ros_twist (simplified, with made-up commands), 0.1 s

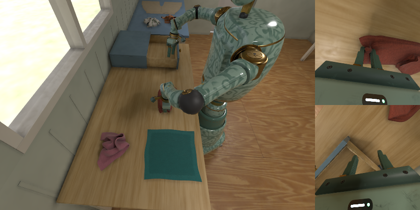R 369 -248 163, 9 17 -98, 47 86 19, 58. L 392 175 15, 1 -11 -99, 4 -99 12, 19. Base. Camera 419 797 813, 3 -63 -77, -100 -6 2

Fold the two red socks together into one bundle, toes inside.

right_twist: {linear: {x: 0.000, y: 0.000, z: 0.000}, angular: {x: 0.00, y: 0.00, z: 0.00}}
right_gripper: {position: 0.058}
left_twist: {linear: {x: 0.001, y: -0.022, z: 0.002}, angular: {x: 0.00, y: 0.00, z: 0.00}}
left_gripper: {position: 0.009}
cmd_vel: {linear: {x: 0.000, y: 0.000}, angular: {z: 0.00}}
